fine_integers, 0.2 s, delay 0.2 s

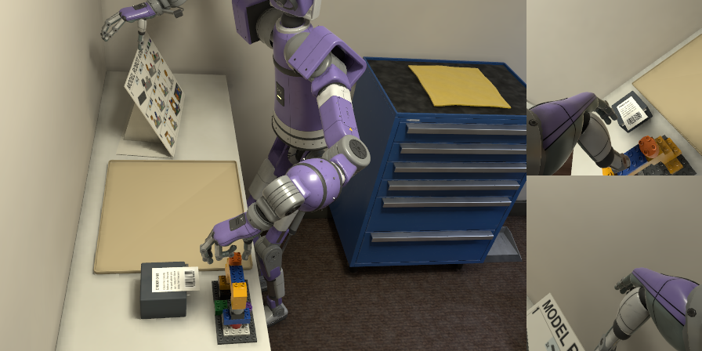R 476 -275 1206, 39 0 -92, 92 0 39, 96, tips 15 -12 123, 21 106 124, 4 106 125, -13 107 122. L 482 548 1052, 0 0 -100, -94 34 0, 65, tips 15 -7 124, 23 -87 126, 6 -87 125, -10 -40 66. Base. Camera 905 1318 1990, -42 -66 -62, -88 46 11
47595,-27464,120604,20027,19997,4135,9600,1495,-1206,12306,2112,10567,12423,394,10635,12532,-1255,10671,12162,48231,54838,105211,18016,-25729,-11,6536,1530,-653,12434,2336,-8695,12551,638,-8683,12547,-1002,-4004,6587,0,0,0

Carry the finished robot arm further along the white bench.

47538,-27469,120647,20023,20001,4144,9600,1492,-1200,12307,2112,10562,12425,393,10631,12533,-1256,10666,12164,49471,54335,106315,18027,-25742,-11,6572,1537,-662,12436,2332,-8713,12551,634,-8701,12550,-1002,-4004,6598,10,-4,-1
